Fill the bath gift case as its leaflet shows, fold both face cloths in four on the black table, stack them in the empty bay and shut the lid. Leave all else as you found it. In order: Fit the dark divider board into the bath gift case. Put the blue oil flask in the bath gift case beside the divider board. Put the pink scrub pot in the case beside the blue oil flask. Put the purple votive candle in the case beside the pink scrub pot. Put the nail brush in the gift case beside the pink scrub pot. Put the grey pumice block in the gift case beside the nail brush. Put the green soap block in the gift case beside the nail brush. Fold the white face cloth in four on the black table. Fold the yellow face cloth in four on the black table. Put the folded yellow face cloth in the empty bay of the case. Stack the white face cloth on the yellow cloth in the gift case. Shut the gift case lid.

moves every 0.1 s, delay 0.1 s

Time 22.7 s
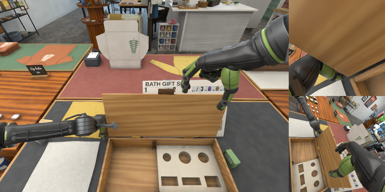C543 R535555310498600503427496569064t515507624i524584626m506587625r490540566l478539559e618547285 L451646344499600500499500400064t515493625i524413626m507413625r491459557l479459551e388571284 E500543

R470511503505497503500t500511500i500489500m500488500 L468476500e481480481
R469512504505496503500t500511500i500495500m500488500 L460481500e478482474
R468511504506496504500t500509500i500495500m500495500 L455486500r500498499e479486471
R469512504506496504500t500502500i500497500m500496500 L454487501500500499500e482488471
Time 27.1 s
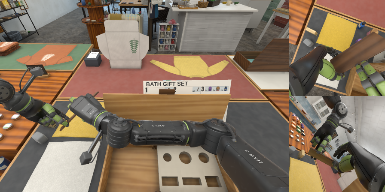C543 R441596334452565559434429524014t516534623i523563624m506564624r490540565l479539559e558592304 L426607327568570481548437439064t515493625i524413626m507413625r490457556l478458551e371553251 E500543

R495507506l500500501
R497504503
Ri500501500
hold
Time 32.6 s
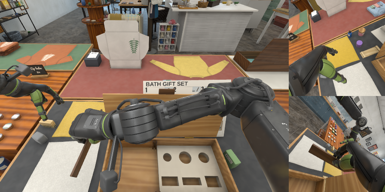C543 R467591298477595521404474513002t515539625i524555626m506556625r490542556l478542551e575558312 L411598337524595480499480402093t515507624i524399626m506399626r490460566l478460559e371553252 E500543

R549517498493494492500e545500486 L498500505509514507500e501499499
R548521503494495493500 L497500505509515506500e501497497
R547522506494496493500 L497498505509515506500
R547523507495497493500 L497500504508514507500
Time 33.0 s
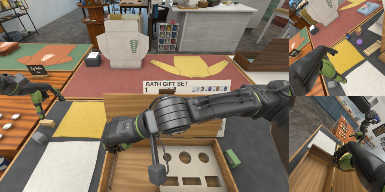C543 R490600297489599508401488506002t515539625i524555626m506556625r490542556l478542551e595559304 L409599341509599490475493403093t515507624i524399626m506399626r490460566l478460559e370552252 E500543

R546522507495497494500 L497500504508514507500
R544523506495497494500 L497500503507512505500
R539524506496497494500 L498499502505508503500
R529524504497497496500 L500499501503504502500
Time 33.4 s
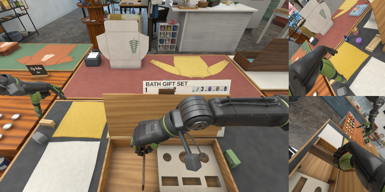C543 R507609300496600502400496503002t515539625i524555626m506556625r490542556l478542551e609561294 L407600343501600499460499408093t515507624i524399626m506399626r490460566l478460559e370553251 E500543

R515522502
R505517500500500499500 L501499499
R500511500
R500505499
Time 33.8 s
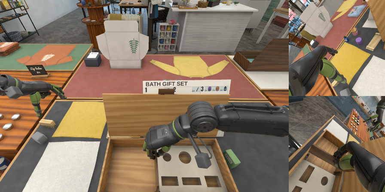C543 R512618301499600500400499501002t515539625i524555626m506556625r490542556l478542551e611565292 L407600343500600500458500409093t515507624i524399626m506399626r490460566l478460559e370553251 E500543

hold
hold
hold
R501499499
R501500499
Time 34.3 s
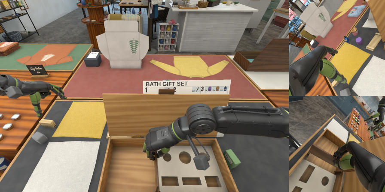C543 R512619301499600500400499501002t515539625i524555626m506556625r490542556l478542551e611565292 L407600343500600500458500409093t515507624i524399626m506399626r490460566l478460559e370553251 E500543

R502501499
R504502499
R506504499501501501500
R506505499501501502500
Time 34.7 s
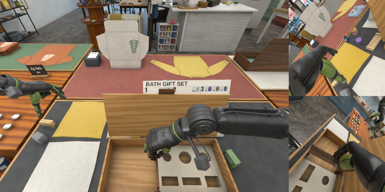C543 R514621301499600501400499501002t515539625i524555626m506556625r490542556l478542551e613566290 L407600343500600500458500409093t515507624i524399626m506399626r490460566l478460559e370553251 E500543

R504506499
R502505499
R500503499
R500501499
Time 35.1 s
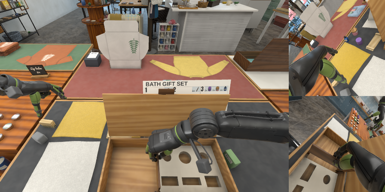C543 R514623301498600501400498502002t515539625i524555626m506556625r490542556l478542551e613567289 L407600343500600500458500409093t515507624i524399626m506399626r490460566l478460559e370553251 E500543

hold
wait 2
R501500499
R501501499499500501500
R501502499
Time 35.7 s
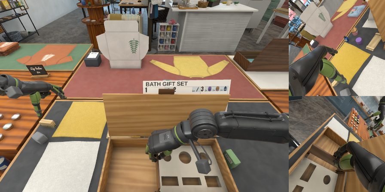C543 R514624301497600500400497502002t515539625i524555626m506556625r490542556l478542551e614568289 L407600343500600500458500409093t515507624i524399626m506399626r490460566l478460559e370553251 E500543

R502503499
R501504499
R501504499e499500501
R501504499e499499501
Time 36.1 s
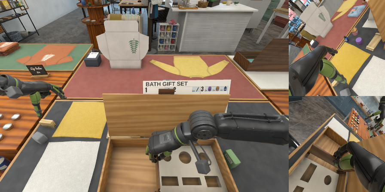C543 R514626301497600500400497502002t515539625i524555626m506556625r490542556l478542551e614568289 L407600343500600500458500409093t515507624i524399626m506399626r490460566l478460559e370553251 E500543

R501504499
hold
R501501499
hold
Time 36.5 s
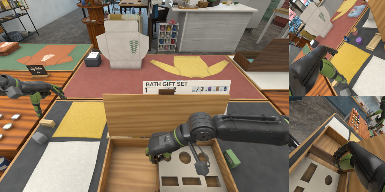C543 R514627301497600500400497502002t515539625i524555626m506556625r490542556l478542551e614569289 L407600343500600500458500409093t515507624i524399626m506399626r490460566l478460559e370553251 E500543

hold
hold
R501501499
R501504499
R501508499
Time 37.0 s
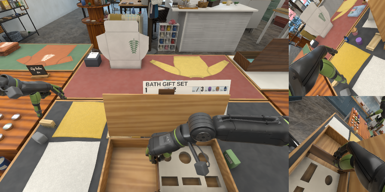C543 R514628301497600500400497502002t515539625i524555626m506556625r490542556l478542551e613570289 L407600343500600500458500409093t515507624i524399626m506399626r490460566l478460559e370553251 E500543

R501512499
R501515499
R501515499
R501515499
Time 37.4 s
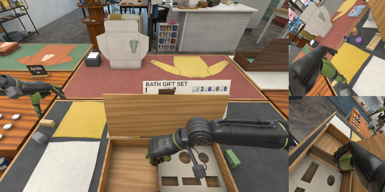C543 R514635301497600500400497502002t515539625i524555626m506556625r490542556l478542551e613573288 L407600343500600500458500409093t515507624i524399626m506399626r490460566l478460559e370553251 E500543

R501515499501500500500
R501513499
R501510499
R501507499
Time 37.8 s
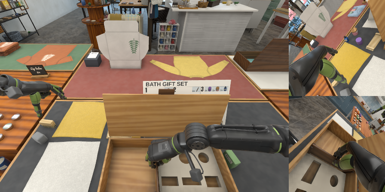C543 R514641301497600500400497502002t515539625i524555626m506556625r490542556l478542551e612576288 L407600343500600500458500409093t515507624i524399626m506399626r490460566l478460559e370553251 E500543

R501505499
R501503499
hold
R501500499
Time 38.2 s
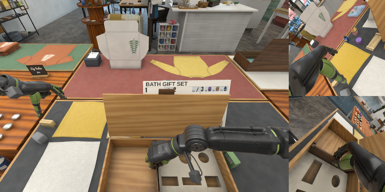C543 R514642301497600501400497502002t515539625i524555626m506556625r490542556l478542551e612577288 L407600343500600500458500409093t515507624i524399626m506399626r490460566l478460559e370553251 E500543

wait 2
Rt500506498i499497499m500497499 L505501503500501500500t500489500i499509500m500511500
Rt500501500i500500501m500499500 L510505509
R501497499t500498500i500502500m500502500 L517510518501502500500t500490500i500508499m500511500
R501492499t500496500i500504500m500504500 L523514526501503500500t500491500i500507499
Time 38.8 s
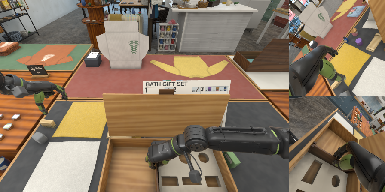C543 R514642301497600500400497502004t515538625i524557626m506557626r490542556l478542551e612577288 L411603348500600500456500410073t515497625i523408626m506410626r490460566l478460559e372553257 E500543

R501484500t500489499i500509498m500510499r500499502l500499501 L527517531502503500500t500496500i500508500m500505500
R502475500t500485499i500514499m500514499r500497503l500498504 L529519532502503500500i500504500m500505500
R505466500500501500500t500489500i500510500m500509500r500499506l500499503e506480501 L530519532502504500500t500498500i500503500
R511461501500503500500t500495500r500499504l501499506 L530519533502504500500
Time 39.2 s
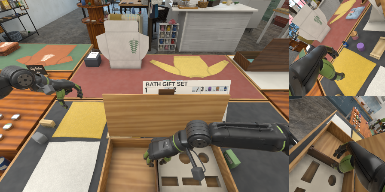C543 R515632301497600501400497502030t515525624i524569625m506569625r490540559l478540554e614571287 L422611362501600502451502413062t515492625i523415626m506416626r490460566l478460559e378555272 E500543

R526467505500508500500r500500503 L529519533502503500500t500496500i500502500m500503499e524506537
R540476510499513500500r500500502l501499504 L530518533502503500500t500499500m500500499
R547481512499516500500r500500502 L531518533503503501500t500494499i500504499m500504499r500500499
R548481512500516499500r500500502 L531518533503502503500t500500499i500500499m500499501r500500501
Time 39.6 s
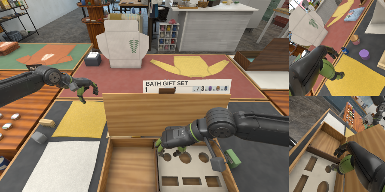C543 R530620305497600501402497519031t515524624i524570626m506569625r490540563l479539559e625563275 L435619377501600504447504415056t515489625i523417625m506418625r490460566l478460559e390558288 E500543

R548482512500516499500r500500502 L530519533504500506500i500499500m500499501r500500501
R547482512499516499500r500500502 L529520533504499508500
R547482512499516499500e514486462 L528519531504498510500
R547482513500516499500 L526516528504497510500r500500499
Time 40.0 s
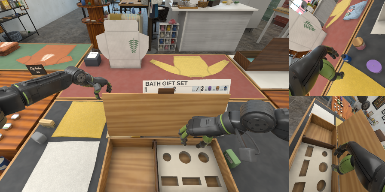C543 R550612311498600500409498542031t515524624i524570626m506569625r490540565l479539559e633557256 L447629392490599508447501415058t515489624i523416625m506417626r490460567l478460559e407563302 E500543

R547482513500516499500 L520511521504497508500
R546482512499515500500 L511507512503498506500
R544482511500515500500 L503502505
R540484510500514499500
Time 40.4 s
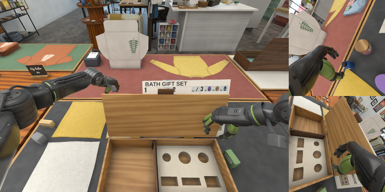C543 R573605317498600501424498565031t515524624i524570626m506569625r490540566l479539559e636554242 L452633399481597511450500414058t515489624i523416625m506417626r490460566l478460559e417565307 E500543

R529487507500510499500
R518492505499506499500 L499499499
R508496503500503499500
hold
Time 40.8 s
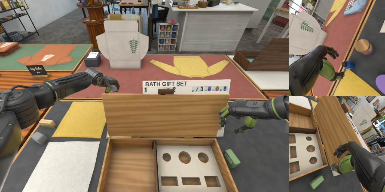C543 R580602320499600500429499571031t515524624i524570626m506569625r490540566l479539559e636553238 L453633399481597511450500414058t515489624i523416625m506417626r490460566l478460559e418565307 E500543

hold
hold
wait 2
R497499498 L497499499
hold
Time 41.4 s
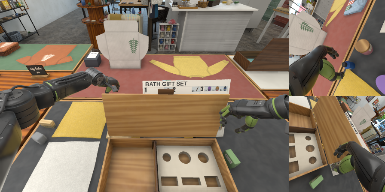C543 R580602320499600500429499571031t515524624i524570626m506569625r490540566l479539559e636553238 L453633399481597511449500414058t515489624i523416625m506417626r490460566l478460559e418565307 E500543

R497499499 L498499498
hold
hold
L499502499
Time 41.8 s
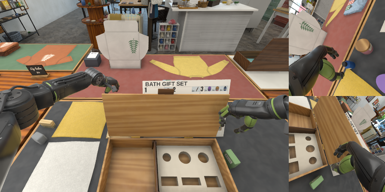C543 R579602319499600500429499571031t515524624i524570626m506569625r490540566l479539559e636553238 L452633399481597511450500414058t515489624i523416625m506417626r490460566l478460559e417565307 E500543

L499507499
L499514500
L499519500
L499521500
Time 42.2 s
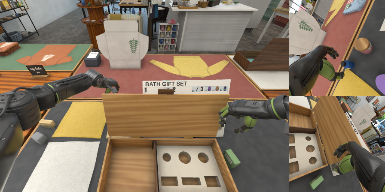C543 R579602319499600500429499571031t515524624i524570626m506569625r490540566l479539559e636553238 L452637399481597511449500414058t515489624i523416625m506417626r490460566l478460559e419568307 E500543

L499520499
L500518499
L499516498
L499511498
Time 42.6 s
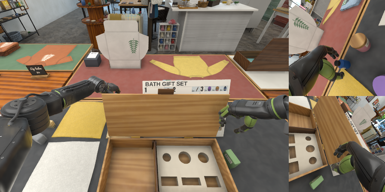C543 R579602319499600500429499571031t515524624i524570626m506569625r490540566l479539559e636553238 L452646399481597511449500414058t515489624i523416625m506417626r490460566l478460559e423574307 E500543

L499506499
L499502499
hold
hold
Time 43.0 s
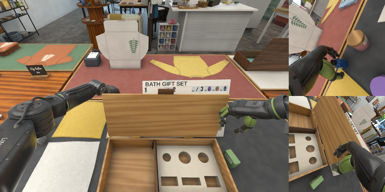C543 R579602319499600500429499571031t515524624i524570626m506569625r490540566l479539559e636553238 L452649399481597511449500414058t515489624i523416625m506417626r490460566l478460559e424575307 E500543

hold
Lt500487501i500512500m500512500
hold
Lt500488500i500512500m500513499
Lt500491500
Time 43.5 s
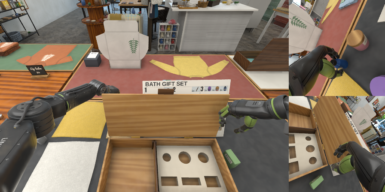C543 R579602319499600500429499571031t515524624i524570626m506569625r490540566l479539559e636553238 L452649399481597511449500414035t515478625i524428626m506429626r490460566l478460559e424575307 E500543

Lt500497500m500506500
Lt500498499i500503499m500502499
Lt501489497i499507498m500506498r500500498l501500498
Lt502479493i499511497m500509496r500500497
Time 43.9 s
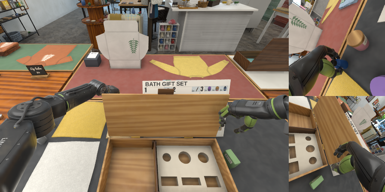C543 R579602319499600500429499571031t515524624i524570626m506569625r490540566l479539559e636553238 L452649399481597511449500414030t515476624i524430625m506432625r490460565l478460559e424575307 E500543

Lt501483495i499508498m500507497l501500497
Lt501482495i499510498m500508497r500500497
Lr500500497l500500498
Lt501482495m500509497l500500498
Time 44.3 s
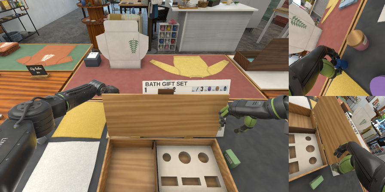C543 R579602319499600500429499571031t515524624i524570626m506569625r490540566l479539559e636553238 L452649399481597511449500414028t515475624i524431625m506432625r490460562l479460556e424575307 E500543

Lr500500497l500499498
L499496499t502481494i499511497l500499498
L499492499t502480494r500499497l500499498
L499483498m499510497l500499498e495487503
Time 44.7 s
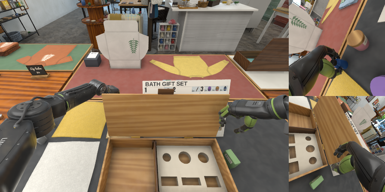C543 R579602319499600500429499571031t515524624i524570626m506569625r490540566l479539559e636553238 L452648399481597511449500414028t515475624i524431625m507432625r490460559l479459553e423574307 E500543

L499472498t502479494i498512497r500499498l500499498
L501461497500499500500t502478493m499511496
L504453494t503476493i498513497m500511496r499499499
L508449490500499500500l500500499
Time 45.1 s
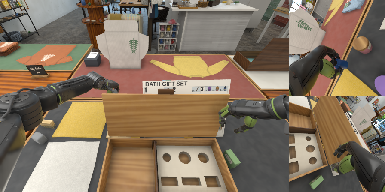C543 R579602319499600500429499571031t515524624i524570626m506569625r490540566l479539559e636553238 L453633398480597511450500413028t515475624i524431625m506433625r490459557l478458551e417564307 E500543

L513450485500498500500r499499499
L517451481500497500500r500498499e490469498
L519451480500496499500e494468497
L519451480499497500500
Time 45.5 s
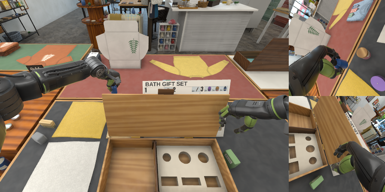C543 R579602319499600500429499571031t515524624i524570626m506569625r490540566l479539559e636553238 L460611392480597512454501411028t516475624i524431625m506433625r490457556l478458551e412550305 E500543

L518452480499497500500
L519450480
L519454478499499500500
R499499499 L521457474498502501500
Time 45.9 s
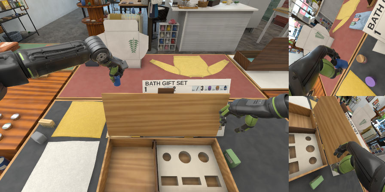C543 R579601320499600500429499571031t515524624i524570626m506569625r490540566l479539559e636553239 L468590383480597510457501410028t516475624i524431625m506433625r490457556l478458551e412539304 E500543

L524462468498508501500e501477496
L526468463498513501500e499479495
L526472460498516502500
L526477459498518502500
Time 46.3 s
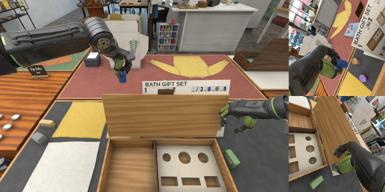C543 R579602320499600500429499571031t515524624i524570626m506569625r490540566l479539559e636554239 L480577368479597512442497418028t516475624i524431625m506433625r490457556l478458551e411532301 E500543

L527476458498519502500
L528476458498519502500
L528477458497519502500e508487499
L528481458497518501500e509487499
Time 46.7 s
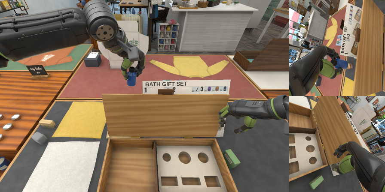C543 R579602320499600500429499571031t515524624i524570626m506569625r490540566l479539559e636554239 L492567351480597515422493438028t516475624i524431625m506433625r490457556l478458551e413526300 E500543

L529487457498516501500
L528502460499512500500
L525522466
L522537472
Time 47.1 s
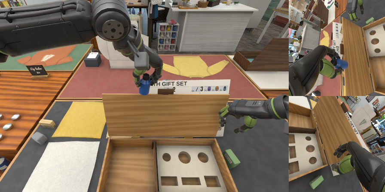C543 R579602320499600500429499571031t515524624i524570626m506569625r490540566l479539559e636554239 L505569334482597517412492452028t516475624i524431625m506433625r490457556l478458551e417525302 E500543

L519544477500497498500
L517546479501496497500e515512510
L517546479501496497500
L517546479501496498500
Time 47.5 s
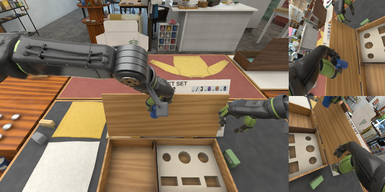C543 R579602320499600500429499571031t515524624i524570626m506569625r490540566l479539559e636554239 L513589325484597517415495448028t516475624i524431625m506433625r490457556l478458551e424530306 E500543

L517546479501495498500
L517546479502495498500
L517546479502496498500
L516545481501496498500
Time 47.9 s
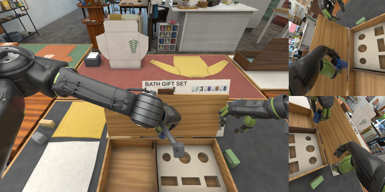C543 R579602320499600500429499571031t515524624i524570626m506569625r490540566l479539559e636554239 L521610317485597518418498442028t516475624i524431625m506433625r490457556l478458551e435543312 E500543

L513543484501496498500e525531506
L508539489
L503533494
L500526497i497514496
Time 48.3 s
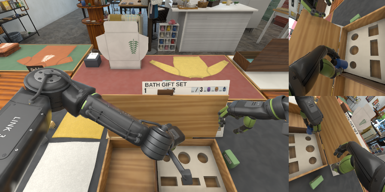C543 R579603320499600500429499571031t515524624i524570626m506569625r490540566l479539559e635554239 L525628312486597518420500440028t516475624i524431625m506433625r490457556l478458551e443556313 E500543

L499516499
L499508499
hold
hold
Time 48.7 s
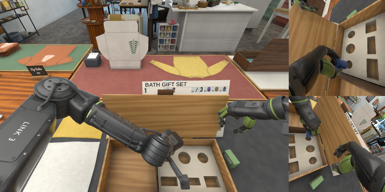C543 R579603320499600500429499571031t515524624i524570626m506569625r490540566l479539559e636554239 L526633312486597518420500440028t516475624i523431625m506433625r490457556l478458551e444560313 E500543

hold
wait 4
L499500500500499499500
L499503501499499498500
L499507502498500498500
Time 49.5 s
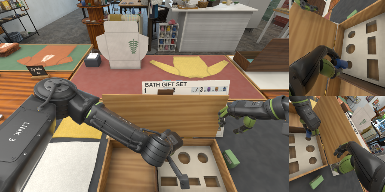C543 R579603320499600500429499571031t515524624i524570626m506569625r490540566l479539559e636554239 L526634312487598517421500439028t516475624i523431625m506433625r490457556l478458551e443561313 E500543

L499510503497500498500e497504500
L500511501498500498500
L500510500
L499506500
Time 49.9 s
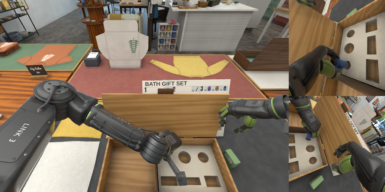C543 R579602320499600500429499571031t515524624i524570626m506569625r490540566l479539559e636554239 L526638313489598514421500439028t516475624i523431625m506433625r490457556l478458551e442563313 E500543

L499504499t501476492i499514496
hold
hold
L499499499
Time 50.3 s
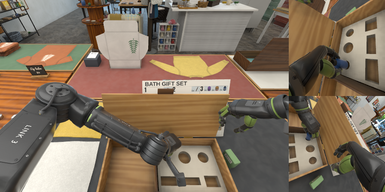C543 R579602320499600500429499571031t515524624i524570626m506569625r490540566l479539559e636554239 L526639313489598515421500439028t515475624i524431625m506433625r490457556l478458551e442564313 E500543

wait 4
L499499499
L499501499
L499503499
L499504499
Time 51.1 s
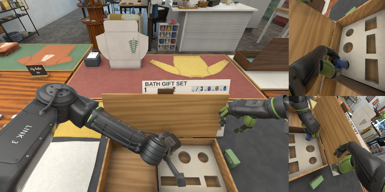C543 R579602320499600500429499571031t515524624i524570626m506569625r490540566l479539559e636554239 L526640313489598515421500439028t515475624i524431625m506433625r490457556l478458551e442565313 E500543

L499504499
L499504499
L499504499
L499504499
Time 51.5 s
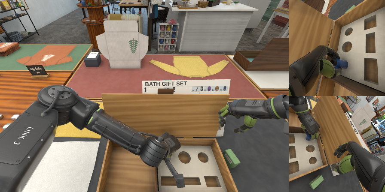C543 R579602320499600500429499571031t515524624i524570626m506569625r490540566l479539559e636554239 L526642313489598515421500439028t515475624i524431625m506433625r490457556l478458551e442567312 E500543

L499504499
L499504499
L499505499
L499505499t503476493
